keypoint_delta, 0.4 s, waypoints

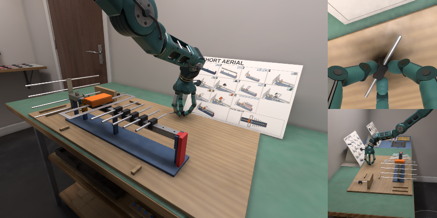R 96 277 659, 0 100 1, 16 1 -99, 19, tips 0 -17 152, 15 9 152, -16 9 152. Base. Camera 315, 2 38 93, 100 -5 0

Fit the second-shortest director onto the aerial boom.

R500500500503500482497500519t500508497i495497498m506496497 B500500500
